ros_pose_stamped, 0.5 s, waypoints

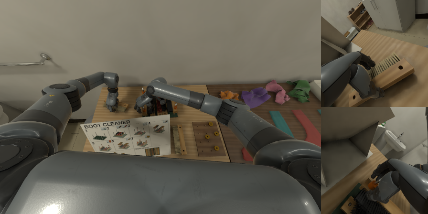R 452 137 109, -1 3 -100, -35 94 3, 37, tips 17 20 124, 26 73 125, 6 73 125, -13 40 66. L 515 378 32, 10 -1 -99, 98 -18 10, 60, tips 16 -7 124, 27 -83 125, 6 -83 125, -13 -40 60. Base. Head 4 60. Camera 118 5 741, 50 3 -87, 7 -100 0
right_pose: {position: {x: 0.4523, y: 0.1368, z: 0.1086}, orientation: {x: 0.180, y: -0.984, z: -0.015, w: 0.004}}
right_gripper: {position: 0.0366}
right_thumb: {thumb_x: 0.0169, thumb_y: 0.0202, thumb_z: 0.1236}
right_index: {index_x: 0.0259, index_y: 0.0734, index_z: 0.1251}
right_middle: {middle_x: 0.0056, middle_y: 0.0732, middle_z: 0.1248}
right_ring: {ring_x: -0.0131, ring_y: 0.0400, ring_z: 0.0661}
left_pose: {position: {x: 0.5148, y: 0.3784, z: 0.0320}, orientation: {x: 0.769, y: 0.638, z: 0.036, w: 0.038}}
left_gripper: {position: 0.0599}
left_thumb: {thumb_x: 0.0156, thumb_y: -0.0066, thumb_z: 0.1239}
left_index: {index_x: 0.0268, index_y: -0.0826, index_z: 0.1248}
left_middle: {middle_x: 0.0056, middle_y: -0.0834, middle_z: 0.1245}
left_ring: {ring_x: -0.0133, ring_y: -0.0403, ring_z: 0.0597}
base: {forward: 0.0000, left: 0.0000, turn_left: 0.000}
head: {pan: 0.070, tilt: 1.048}

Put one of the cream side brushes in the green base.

right_pose: {position: {x: 0.4524, y: 0.1366, z: 0.1437}, orientation: {x: 0.179, y: -0.984, z: -0.015, w: 0.004}}
right_gripper: {position: 0.0370}
right_thumb: {thumb_x: 0.0170, thumb_y: 0.0203, thumb_z: 0.1236}
right_index: {index_x: 0.0258, index_y: 0.0740, index_z: 0.1250}
right_middle: {middle_x: 0.0056, middle_y: 0.0736, middle_z: 0.1248}
right_ring: {ring_x: -0.0133, ring_y: 0.0401, ring_z: 0.0655}
left_pose: {position: {x: 0.5163, y: 0.3456, z: 0.1126}, orientation: {x: 0.658, y: 0.751, z: 0.044, w: 0.032}}
left_gripper: {position: 0.0454}
left_thumb: {thumb_x: 0.0196, thumb_y: -0.0456, thumb_z: 0.1159}
left_index: {index_x: 0.0249, index_y: -0.0611, index_z: 0.1216}
left_middle: {middle_x: 0.0056, middle_y: -0.0646, middle_z: 0.1204}
left_ring: {ring_x: -0.0133, ring_y: -0.0413, ring_z: 0.0577}
